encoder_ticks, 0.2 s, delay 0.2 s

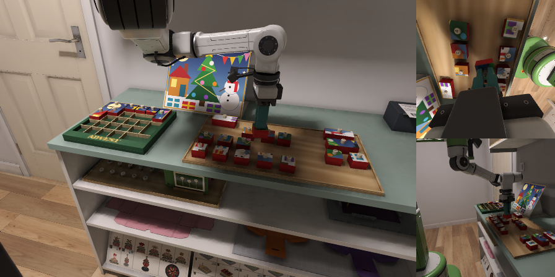R joints -27 66 94 121 -67 -99 -18, 599 -204 112, 0 0 -100, -97 -26 0, 12. Torso joints 454. Base. Camera -86 -238 467, 82 23 -52, 27 -96 0
1736,2797,3122,3429,1287,926,1841,12,454,0,0,2048

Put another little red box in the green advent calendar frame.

1505,2815,3163,3497,1283,941,1840,0,454,0,0,2048
